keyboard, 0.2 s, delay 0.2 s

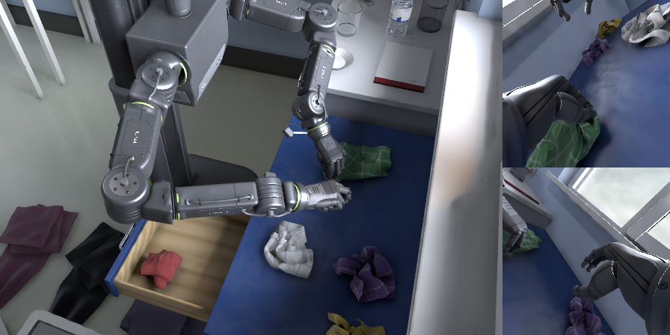R 168 957 683, 45 88 13, 85 -47 24, 36, tips 13 15 104, 20 63 105, 5 64 105, -8 34 55, -18 33 50. L 185 1074 859, 11 98 -19, -51 22 83, 0, tips 13 -32 105, 14 -44 106, 4 -42 105, -11 -38 102, -23 -40 92. Base. Camera 1217, -2 77 64, 100 3 0

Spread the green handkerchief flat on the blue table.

R> x1 L> thumb 0 2 1 middle 0 -1 1 little -1 -1 0
